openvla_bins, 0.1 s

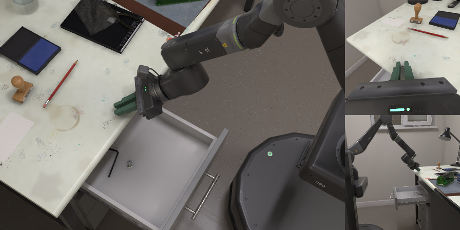R -142 -17 1092, -83 35 44, -12 -88 46, 10. Camera 1243, 5 -47 -88

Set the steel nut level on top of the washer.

130 126 123 128 128 128 17
